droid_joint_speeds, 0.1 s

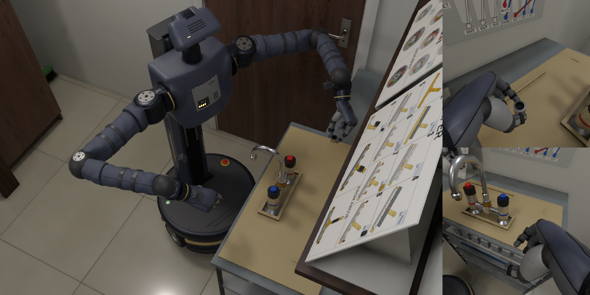R joints 95 80 -90 112 118 -55 7, 460 -252 141, -23 44 -87, 88 47 0, 20, tips 15 22 124, 15 72 125, 6 43 74, -10 41 66, -21 40 59. L joints 73 70 -63 107 88 -52 47, 565 247 150, 1 -57 -82, -100 -1 0, 11, tips 15 -29 124, 15 -63 126, 6 -45 63, -10 -43 56, -22 -42 51. Torso joints 621. Base. Camera 1261 -748 1556, -52 36 -77, 63 77 -7

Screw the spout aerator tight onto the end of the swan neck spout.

[0.00, 0.01, 0.00, 0.01, 0.00, 0.00, 0.00, 0.79, 0.000, 0.000, 0.000, 0.000, 0.000, 0.000, 0.000, 0.000, 0.000, 0.000, 0.000, 0.000, 0.000, 0.000, 0.000, 0.00, 0.01, 0.00, 0.01, 0.00, 0.00, 0.00, 1.00, 0.000, 0.000, 0.000, 0.000, 0.000, 0.000, 0.000, 0.000, 0.000, 0.000, 0.000, 0.000, 0.000, 0.000, 0.000, 0.000, -0.274, 0.004, -0.32]
